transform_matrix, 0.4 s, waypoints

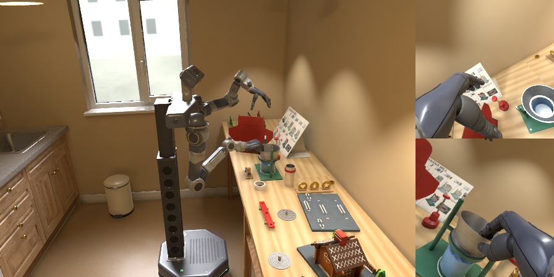R 467 -21 159, 58 23 -78, 77 15 62, 0, tips 15 39 124, 24 51 126, 7 54 126, -10 43 56, -22 42 51. L 498 129 409, 7 -6 -100, -99 -11 -6, 96, tips 15 12 123, 21 -106 124, 4 -106 125, -13 -107 122, -28 -104 102. Base. Camera 93 -1725 942, 3 93 -37, 100 -5 -4
right matrix: -0.260 0.770 0.582 0.467 0.962 0.154 0.226 -0.021 0.084 0.619 -0.781 0.159; gripper: 0.000; thumb: 0.015 0.039 0.124; index: 0.024 0.051 0.126; middle: 0.007 0.054 0.126; ring: -0.010 0.043 0.056; little: -0.022 0.042 0.051
left matrix: 0.104 -0.992 0.068 0.498 -0.992 -0.108 -0.059 0.129 0.066 -0.061 -0.996 0.409; gripper: 0.096; thumb: 0.015 0.012 0.123; index: 0.021 -0.106 0.124; middle: 0.004 -0.106 0.125; ring: -0.013 -0.107 0.122; little: -0.028 -0.104 0.102
base: 0.000 0.000 0.000

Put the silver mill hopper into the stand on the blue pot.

right matrix: -0.261 0.769 0.584 0.467 0.962 0.154 0.227 -0.020 0.085 0.620 -0.780 0.160; gripper: 0.005; thumb: 0.015 0.035 0.124; index: 0.023 0.055 0.126; middle: 0.007 0.058 0.126; little: -0.022 0.042 0.050
